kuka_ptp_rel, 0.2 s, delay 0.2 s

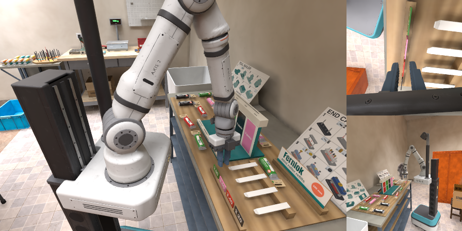R joints -30 25 137 -31 21 118, 384 138 959, 8 -16 -98, 85 52 -2, 19. Torso joints 606. Base. Camera 289 -429 1491, -15 85 -51, 98 18 -1

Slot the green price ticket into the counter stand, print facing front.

PTP_REL {A1 -2.41, A2 4.27, A3 -1.71, A4 -3.62, A5 -1.26, A6 9.12}
